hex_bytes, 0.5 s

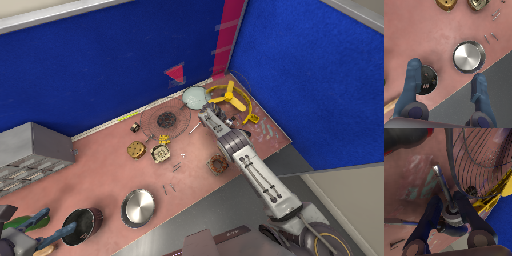R 182 686 365, 54 83 15, 52 -47 71, 16. L -350 408 -81, 11 91 41, 93 5 -37, 72. Base. Head -17 66. Camera 714, 0 91 41, 100 0 0

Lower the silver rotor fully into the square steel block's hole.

86C7E07BC810815808CEB800800800800800800000800800800800800
